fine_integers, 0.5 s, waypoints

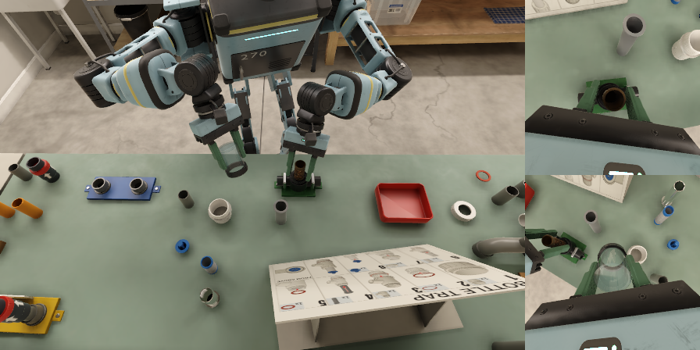R 569 -204 188, 46 15 -88, 45 -89 9, 48. L 594 -33 83, 44 -29 -85, -56 -83 0, 46. Base. Camera 979 -193 738, -53 8 -85, 23 97 -5
56945,-20354,18750,-29234,-7287,-7677,4818,59409,-3338,8316,27504,-8486,7851,4572,0,0,0

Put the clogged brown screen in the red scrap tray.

56929,-20385,18775,-29234,-7284,-7676,3695,59435,-3356,9659,27507,-8491,7844,2277,10,-19,-1
